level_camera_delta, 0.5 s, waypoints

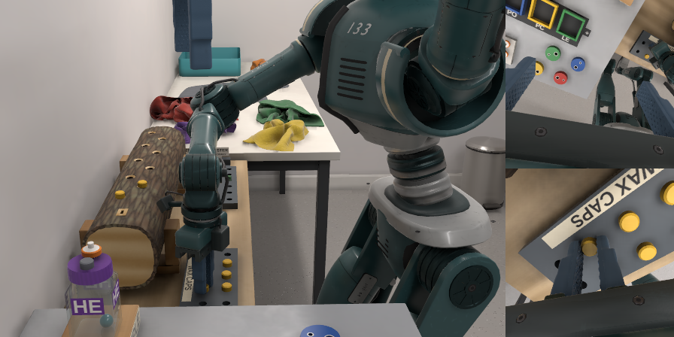R -88 540 905, -1 100 -1, 38 1 93, 17. L -65 88 627, 0 100 0, -24 0 97, 110. Base. Camera 571, 0 34 94, 100 0 0

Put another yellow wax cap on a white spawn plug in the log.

R448378570500500500492 L500500500 B500500500
